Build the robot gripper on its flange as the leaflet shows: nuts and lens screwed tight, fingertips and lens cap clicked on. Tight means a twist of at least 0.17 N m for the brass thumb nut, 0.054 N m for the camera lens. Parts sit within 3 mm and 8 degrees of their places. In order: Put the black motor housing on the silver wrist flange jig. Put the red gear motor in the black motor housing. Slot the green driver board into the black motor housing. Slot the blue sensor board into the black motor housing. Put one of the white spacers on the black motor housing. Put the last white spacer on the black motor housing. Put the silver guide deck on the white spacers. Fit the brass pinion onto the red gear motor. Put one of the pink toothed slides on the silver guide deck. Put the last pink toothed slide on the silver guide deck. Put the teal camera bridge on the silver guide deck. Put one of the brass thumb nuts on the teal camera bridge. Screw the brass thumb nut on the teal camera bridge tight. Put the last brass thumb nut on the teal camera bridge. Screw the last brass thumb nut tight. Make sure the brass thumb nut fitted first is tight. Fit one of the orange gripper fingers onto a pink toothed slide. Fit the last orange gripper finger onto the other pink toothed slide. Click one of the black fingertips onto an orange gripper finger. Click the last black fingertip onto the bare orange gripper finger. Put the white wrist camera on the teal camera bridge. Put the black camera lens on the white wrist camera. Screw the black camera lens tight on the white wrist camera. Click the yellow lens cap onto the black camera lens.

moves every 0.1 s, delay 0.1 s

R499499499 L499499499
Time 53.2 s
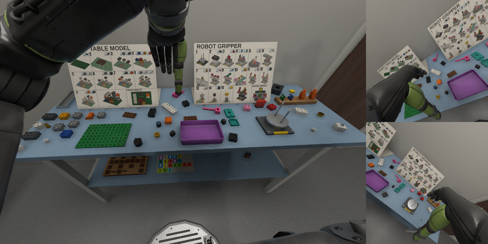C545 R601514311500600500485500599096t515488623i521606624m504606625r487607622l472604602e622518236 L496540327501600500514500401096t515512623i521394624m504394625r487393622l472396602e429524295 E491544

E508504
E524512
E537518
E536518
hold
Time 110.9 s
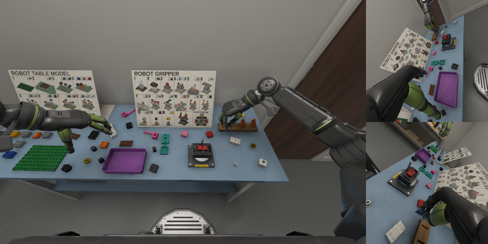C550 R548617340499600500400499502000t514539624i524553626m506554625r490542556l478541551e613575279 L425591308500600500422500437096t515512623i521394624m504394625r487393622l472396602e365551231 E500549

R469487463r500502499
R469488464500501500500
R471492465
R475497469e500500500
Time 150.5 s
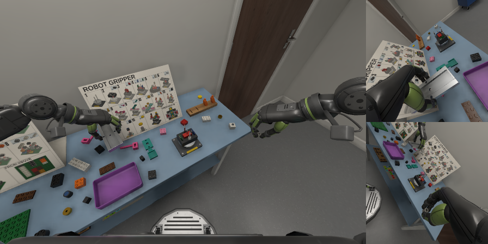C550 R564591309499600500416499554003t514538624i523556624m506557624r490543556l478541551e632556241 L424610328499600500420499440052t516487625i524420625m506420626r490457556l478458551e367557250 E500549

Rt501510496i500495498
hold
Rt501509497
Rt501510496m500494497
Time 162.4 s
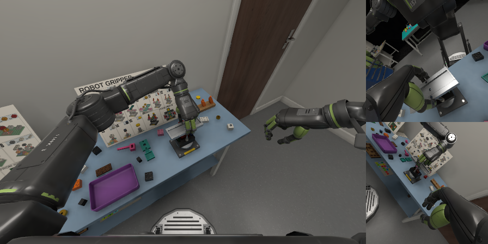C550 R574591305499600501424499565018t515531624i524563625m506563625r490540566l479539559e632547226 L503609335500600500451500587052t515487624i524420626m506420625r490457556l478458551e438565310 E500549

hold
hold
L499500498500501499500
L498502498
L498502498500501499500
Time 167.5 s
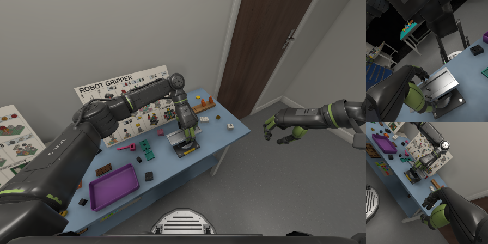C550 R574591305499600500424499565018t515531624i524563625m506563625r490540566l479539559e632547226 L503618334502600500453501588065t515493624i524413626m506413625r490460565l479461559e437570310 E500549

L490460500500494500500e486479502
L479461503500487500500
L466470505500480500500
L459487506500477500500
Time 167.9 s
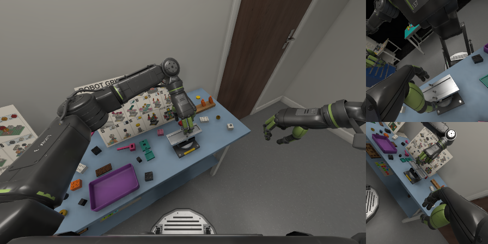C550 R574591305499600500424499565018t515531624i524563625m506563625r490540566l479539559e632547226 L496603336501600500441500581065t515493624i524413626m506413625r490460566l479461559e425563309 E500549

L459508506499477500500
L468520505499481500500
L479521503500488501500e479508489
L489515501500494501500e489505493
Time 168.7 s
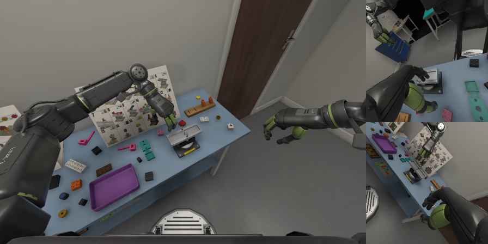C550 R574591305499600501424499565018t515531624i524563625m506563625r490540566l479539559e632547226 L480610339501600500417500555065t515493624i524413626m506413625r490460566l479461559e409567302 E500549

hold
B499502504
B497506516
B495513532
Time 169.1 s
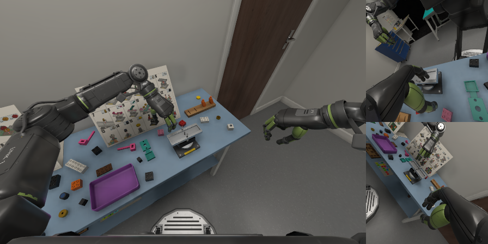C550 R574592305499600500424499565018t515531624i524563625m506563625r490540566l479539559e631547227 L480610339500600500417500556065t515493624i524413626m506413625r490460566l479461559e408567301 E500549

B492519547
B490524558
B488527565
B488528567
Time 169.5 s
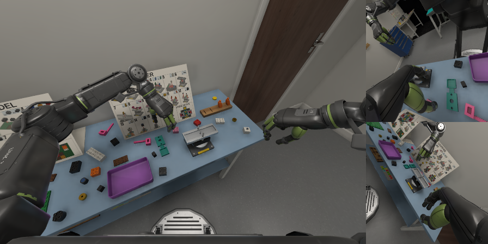C550 R573591305499600500424499565018t515531624i524563625m506563625r490540566l479539559e632547226 L479610339500600500417500555065t515493624i524413626m506413625r490460566l479461559e408567302 E500549

B488527566
B489524559
B491519547
B494513533
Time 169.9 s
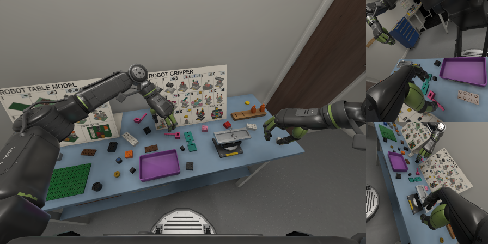C550 R575591305499600500424499565018t515531624i524563625m506563625r490540566l479539559e632547228 L480610339501600500417501556065t515493624i524413626m506413625r490460566l479461559e408567301 E500549

B498507517
B500504510
B500508518
B500515534
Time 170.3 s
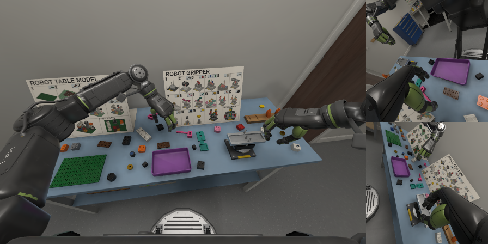C550 R574591305499600500424499565018t515531624i524563625m506563625r490540566l479539559e632547228 L480610339501600500417501556065t515493624i524413626m506413625r490460566l479461559e408568302 E500549

B500522549
B500527560
B500530566
B499530568
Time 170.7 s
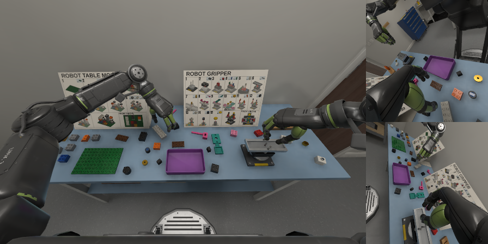C550 R574591305499600501424499565018t515531624i524563625m506563625r490540566l479539559e630547230 L479610339501600500417500555065t515493624i524413626m506413625r490460566l479461559e405568300 E500549

B499529565
B499525557
B500519545
B500513530
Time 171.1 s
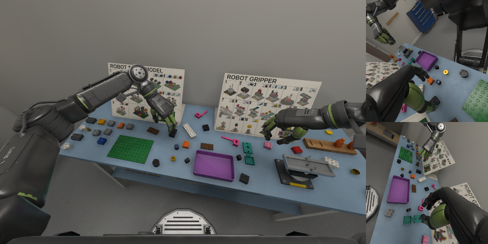C550 R575591305499600500424499565018t515531624i524563625m506563625r490540566l479539559e633547228 L480610339501600500417501556065t515493624i524413626m506413625r490460566l479461559e408567301 E500549

B500506513
hold
hold
hold
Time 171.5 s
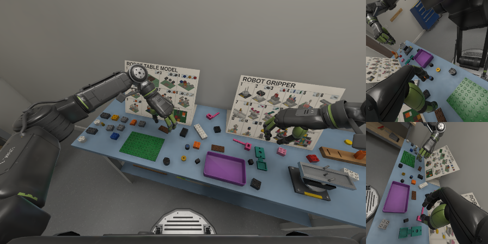C550 R575591305499600500424499565018t515531624i524563625m506563625r490540566l479539559e633547226 L480610339501600500417501556065t515493624i524413626m506413625r490460566l479461559e410568302 E500549

hold
hold
L488501502500494500500t500495500i500504500m500505500
L477503505500487500500t500488500i500511500m500512500
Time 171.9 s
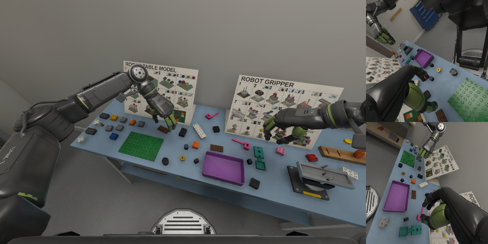C550 R574591305499600500424499565018t515531624i524563625m506563625r490540566l479539559e632547226 L479610339501600500416500555065t515493624i524413626m506413625r490460566l479461559e408568302 E500549

L465506508500481500500t500488500i500511500m500512500
L457507510500476500500t500489500i500512500m500512500
L452509511500473500500t500490500i500513500m500512500
L450509512501472500500t500491500i500506500m500505500e468497474
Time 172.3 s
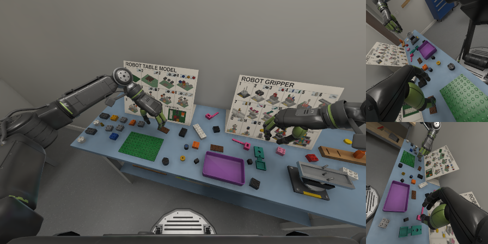C550 R574591305499600501424499565018t515531624i524563625m506563625r490540566l479539559e633547226 L464613344500600500404500526037t515480625i524427626m506428625r490460566l479461559e395569292 E500549

L450509513501472500500t500497500i500506500m500505500
R500499499 L450508513501472500500t500496500
L451509512500472500500t500492497i499507498m500506498r500500499
L451509512500472500500t500497500i500501500m500501500r500500501
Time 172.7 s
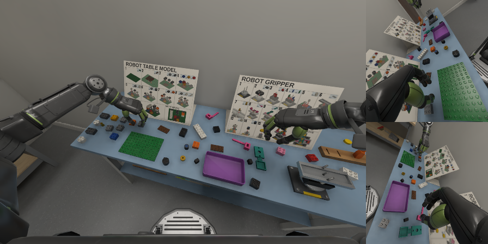C550 R575591305499600501424499565018t515531624i524563625m506563625r490540566l479539559e633547226 L442618350500600500401500484024t515473625i524435626m506434625r490460566l479461559e383568281 E500549

L450509513501471500500
L450508513501471500500r500500501
L451508513500472501500i500499500e490495486
L451509513500472501500e492495488
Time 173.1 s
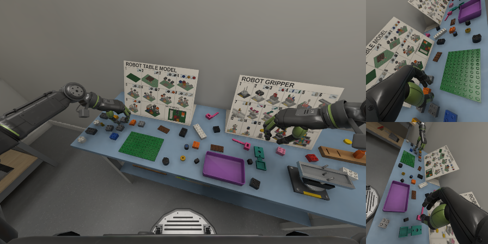C550 R575591305499600501424499565018t515531624i524563625m506563625r490540566l479539559e633547226 L421622357501600501417501444021t515471625i524435626m506435625r490460566l479461559e378567273 E500549

L451509513501472500500e493497489
L452509512501472500500
L454507512500473501500
L456508511500475501500
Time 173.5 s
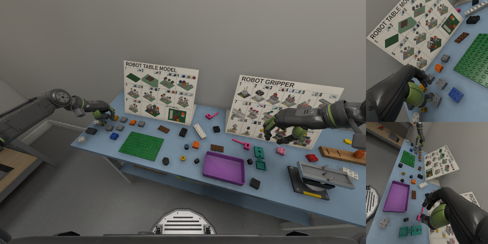C550 R575591305499600500424499565018t515531624i524563625m506563625r490540566l479539559e633547226 L400626363500600501448501415021t515471625i524435625m506435625r490460566l479461559e375567270 E500549

L464510509501479501500
L475513506501484501500
L486515503500491501500
L495515501
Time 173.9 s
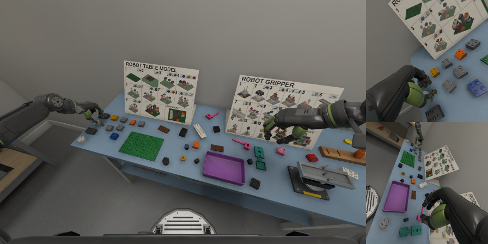C550 R575591305499600501424499565018t515531624i524563625m506563625r490540566l479539559e633547226 L386632367500600501474500403021t515471625i524435625m506435625r490460566l479461559e376568270 E500549

L499511500
L500506499
hold
hold
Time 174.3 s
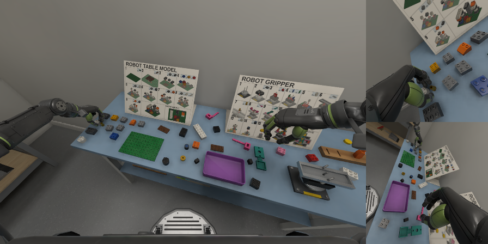C550 R575591305499600501424499565018t515531624i524563625m506563625r490540566l479539559e633547226 L385636367499600500475500403021t515471625i524435625m506435625r490460566l479461559e377570271 E500549

hold
L500499500
hold
hold
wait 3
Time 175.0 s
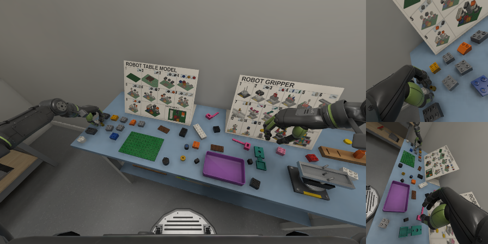C550 R575591305499600501424499565018t515531624i524563625m506563625r490540566l479539559e633547226 L385636368499600500475500403021t515471625i524435625m506435625r490460566l479461559e377570271 E500549

L502498499
hold
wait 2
L502503501
L503507502
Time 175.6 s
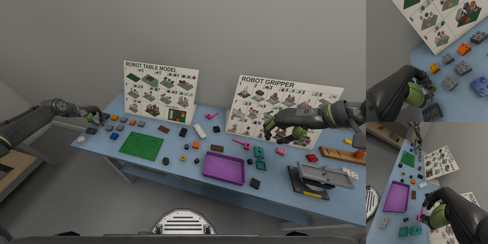C550 R575591305499600501424499565018t515531624i524563625m506563625r490540566l479539559e633547226 L385636368499600500475500403021t515471625i524435625m506435625r490460566l479461559e377570271 E500549

L503509502500501499500
L501508500
L500505499
hold
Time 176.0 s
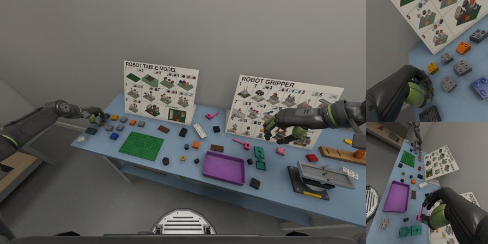C550 R575591305499600500424499565018t515531624i524563625m506563625r490540566l479539559e633547226 L386640368500600500474500403021t515471625i524435625m506435625r490460566l479461559e379572273 E500549

hold
Lt500494500i500505500m500505500
hold
Lt500494500i500506500m500506500
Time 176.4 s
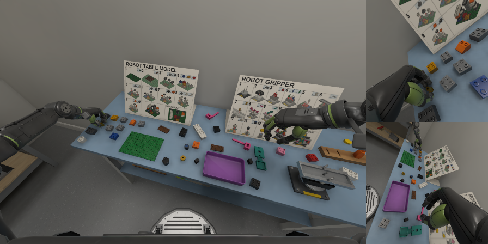C550 R575591305499600501424499565018t515531624i524563625m506563625r490540566l479539559e633547226 L386640369500600500474500403014t515467625i524438626m506439626r490460566l479461559e379572273 E500549

Lt500495500i500506500m500506500
Lt500496499i499503499m500503499r500500499
Lt500498500i500503500m500503500
Lt500496498i499502499m500502498
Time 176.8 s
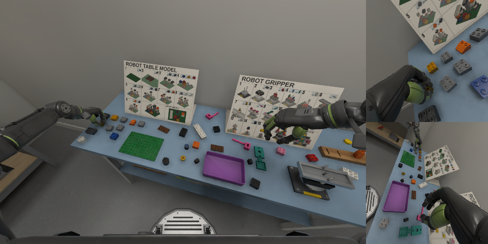C550 R575591305499600501424499565018t515531624i524563625m506563625r490540566l479539559e633547226 L386640369500600500474500403006t516464625i524443625m506442626r490460566l479461559e379572273 E500549

Lt500494498i500503499m500503498r500500497l500500498
hold
Lt500493498m500503499r500500497l501500497
Lt500492498i499503499m499504499r500500497
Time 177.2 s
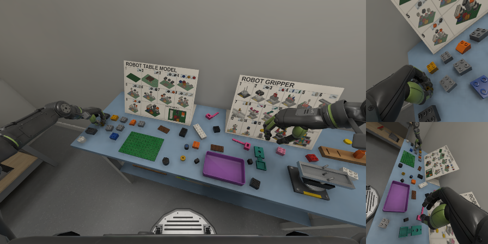C550 R575591305499600501424499565018t515531624i524563625m506563625r490540566l479539559e633547226 L386640369500600500474500403004t515462624i524444625m507443625r490460563l479461557e379572273 E500549

Lt501491497r500500497l501499498
Li499504499m499505498r500500497l500500498
R500500500t500493500i500506500m500507500 L501496499r500500497l500500498
R496504508t500487500i500513500m500513500 L501485499t500493498m500506498l500500498
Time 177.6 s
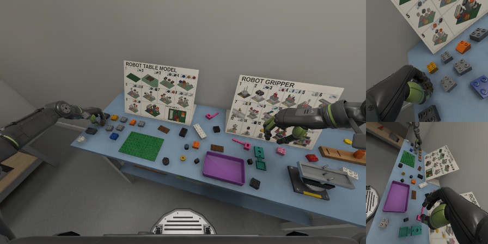C550 R575591305499600501424499565018t515530624i524563625m506563625r490540566l479539559e633547226 L386640368500600500474500403003t516461624i524444625m506443625r490460560l479461555e379572273 E500549

R491509518500501500500 L501471497r500499497l500499498
R486514528500502500500 L504459492500502500500e489479488
R483518535500503500500 L508451488500504500500
R481520539500503500500 L510447484500505500500m500504498r499499499l500499499
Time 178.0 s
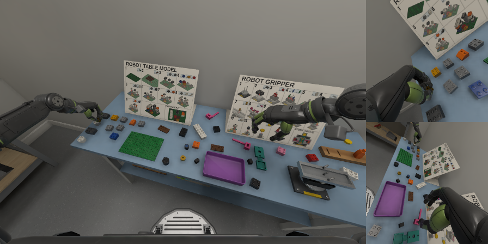C550 R569597317499600500425499567043t515518624i524576625m506576625r490540566l479539559e632558242 L388624366500600501471501404003t515462624i524445625m506444625r490459557l479460552e374564268 E500549

R480520541501503499500 L512447482500506500500
R480520541501502499500 L512448481500507500500
R480520541501502500500e479522541 L512447480500507500500r500498499l500499499
R480521541501503500500 L515451475499507499500
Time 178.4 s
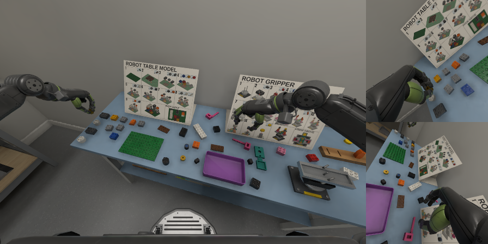C550 R560607335499600500428499569043t515518624i524576625m506576625r490540566l479539559e625571261 L393602358499600502462501407003t515462624i524445625m506444625r490458556l478459551e370558261 E500549

R480521542501503499500 L520456469499508499500
R480521542501503499500 L525467462499511500500
R481520541 L528478457499514500500
R480521541501502500500 L530488453499515499500
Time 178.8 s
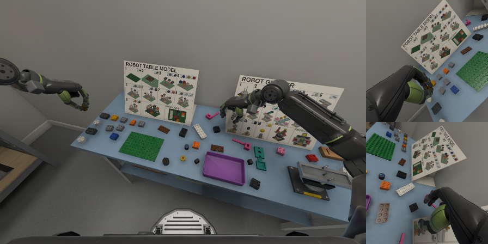C550 R552616354500600500430500572043t515518624i524576625m506576625r490540566l479539559e613579277 L402587342499600501448501414003t515462624i524445625m506444625r490457556l478458551e367554251 E500549

R481520541501503500500 L531496452499514499500
R481520542501503500500 L532502452499514499500
R481521541502503500500 L532505453500514499500
R483523538 L530507455500513500500t500494498i499503499
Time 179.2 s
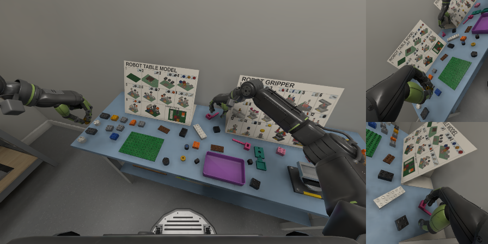C550 R544625370499600499433500574043t515518624i524576625m506576625r490540566l479539559e602582287 L414587325500600501434501425003t515462624i524445625m506444625r490457556l478458551e366553241 E500549

R486524532501502499500 L527508458499511500500
R492522519 L522507467499509499500
R498517507 L516506476499506499500
R502511501 L510502487
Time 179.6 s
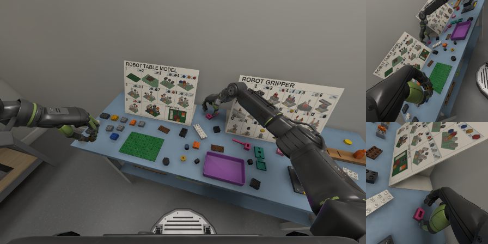C550 R538636382500600500435500576044t515518624i524576625m506576625r490540566l479539559e586585296 L424591308500600501423500436003t515462624i523445625m506444625r490457556l478458551e365550230 E500549

R503506500 L504500495500501500500t499495498i500502499m500503498r500500501
L501499499500501500500l501501501
hold
Lt500492498i499503499m500504498
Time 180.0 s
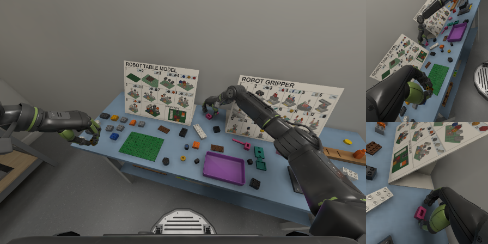C550 R539638382500600501435500576044t515518624i524576625m506576625r490540566l479539559e585586296 L425592307500600501422500437003t515462624i524445625m506443625r490457557l478459552e365550229 E500549

Lm500505498
Lt501491498i499504499r500500499l500499499
hold
Lt501492497
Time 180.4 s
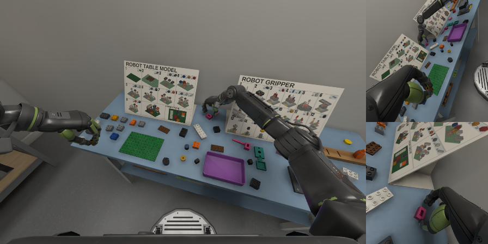C550 R539638382500600501435500576044t515518624i524576625m506576625r490540566l479539559e586586296 L425591307500600501422500437003t515462624i524445625m506443625r490457556l478458551e365550229 E500549

Lt500493498i499503499
Lt500495498i499502499m500503499
Lt500496499r500500501l500501501
R502499499
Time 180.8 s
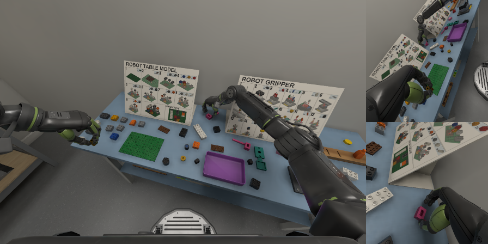C550 R539638382500600501435500576044t515518624i524576625m506576625r490540566l479539559e586586296 L425592307500600501422500437003t515462624i523445625m506443625r490457556l478458551e365550229 E500549

Ll501501502
R502499499 Lm500504498
hold
hold
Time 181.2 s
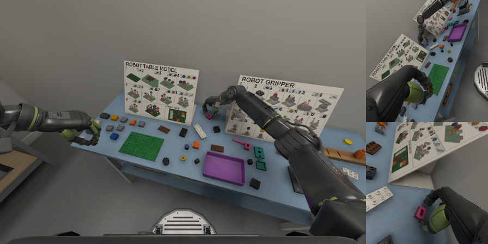C550 R539638382500600501435500576044t515518624i524576625m506576625r490540566l479539559e586586295 L425591307500600501422500437004t515463624i523445625m506443625r490457557l479459553e365550229 E500549

R501506497500501501500
R501512496
R501509497501501500500
hold
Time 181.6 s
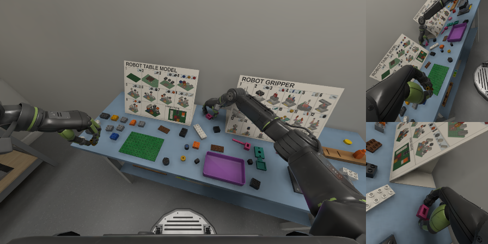C550 R539641381499600501436499577044t515518624i524576625m506576625r490540566l479539559e586588294 L425591307500600501422500437004t515463624i523445625m506443625r490457557l479459553e365550229 E500549

R501500498
hold
R501499499t500506500i500494500m500494500
Rt500512500i500488500m500488500
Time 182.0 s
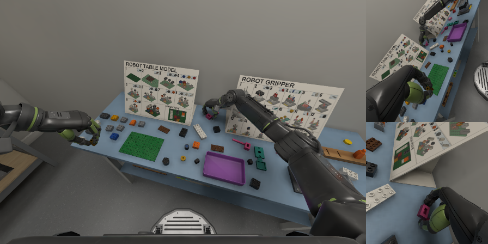C550 R539641381500600501436499577042t515518624i524575625m506575625r490540566l479539559e586588294 L425591307500600501422500437004t515463624i523445625m506443625r490457557l479459553e365550229 E500549

Rt500512500i500488500m500488500
Rt500503500i500499500m500499500
Rt501513496i499496498m500496497r500500498l500500498
Rt502524492i498491496m500491495r500500497 Lt501494498m500503499r500501500
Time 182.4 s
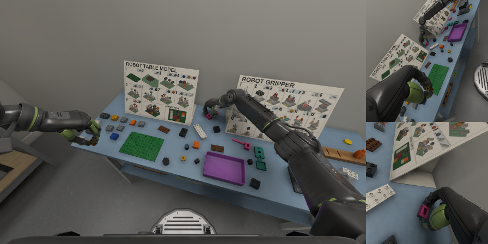C550 R539641381500600501436499577030t515524624i524569626m506569626r490540566l479539559e586588294 L425592307500600501422500437004t515463624i523445625m506443625r490457557l479459553e365550229 E500549

Rt503527491i498487496m499488495l501500497
Rt503526491i499485496m499486495r500500497
Rr500500497l501501497
Lt500494498l500499499
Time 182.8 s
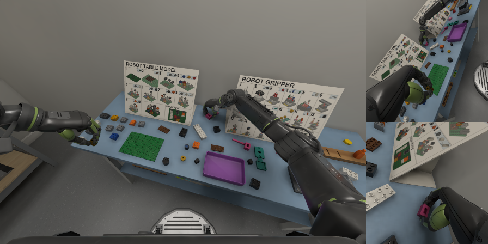C550 R539641381500600501436499577027t515526624i524569625m506569625r490540563l479539556e586588294 L425591307500600501422500437004t515462624i523445625m507443625r490458558l479459553e365550229 E500549

Rt502526491i498486496r500500497l500500498 Lt501493498m499504498r499499499
R501497499r500500497l500500498 L503499500
R501487498e505492502 L513499504500503500500i499503499
R501474496r500501497l500501498 L524499508500506500500t500493498i499504499m500504498r500500499l500500499
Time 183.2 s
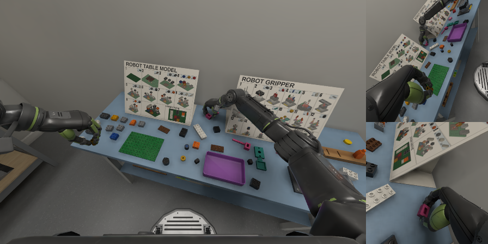C550 R539639381500600501436499577027t515526624i523569625m506569625r491540559l479540553e587587295 L427592308500600501421500439003t515462624i523444625m506443625r490457557l478458552e365551232 E500549

R503465489 L528499509500507500500t500492497
R504461479500499501500 L524498508500506500500m500505498
R505458472500498501500r499501499l500501499 L515498504m500504498
R506458468500498500500 L506498500501501500500
